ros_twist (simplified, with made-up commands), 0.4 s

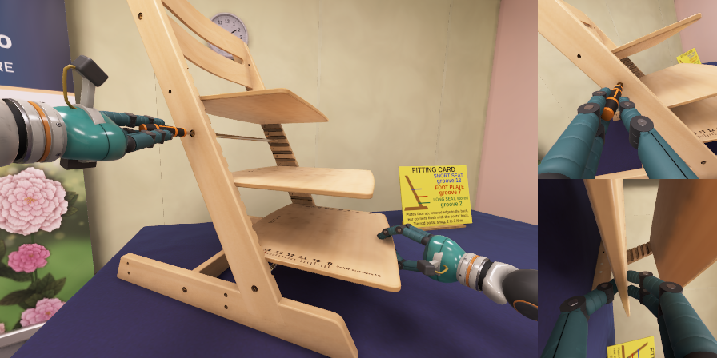R 685 -325 151, 90 45 2, -1 -2 100, 3, tips 0 -16 145, 12 5 145, -12 5 145. L 582 139 383, 90 -43 3, -38 -83 -41, 6, tips 0 -6 150, 12 -32 158, -12 -25 158. Base. Head -4 8. Camera 200 -7 362, 99 -7 -13, -7 -100 0

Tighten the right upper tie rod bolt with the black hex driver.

right_twist: {linear: {x: 0.000, y: 0.000, z: 0.000}, angular: {x: 0.00, y: 0.00, z: 0.00}}
right_gripper: {position: 0.000}
right_thumb: {thumb_x: 0.000, thumb_y: 0.000, thumb_z: 0.000}
right_index: {index_x: 0.000, index_y: 0.000, index_z: 0.000}
right_middle: {middle_x: 0.000, middle_y: 0.000, middle_z: 0.000}
left_twist: {linear: {x: -0.002, y: 0.003, z: -0.002}, angular: {x: -0.02, y: 0.00, z: 0.00}}
left_gripper: {position: 0.000}
left_thumb: {thumb_x: 0.000, thumb_y: 0.000, thumb_z: 0.000}
left_index: {index_x: 0.000, index_y: 0.000, index_z: 0.000}
left_middle: {middle_x: 0.000, middle_y: 0.000, middle_z: 0.000}
cmd_vel: {linear: {x: 0.000, y: 0.000}, angular: {z: 0.000}}
head: {pan: 0.00, tilt: 0.00}
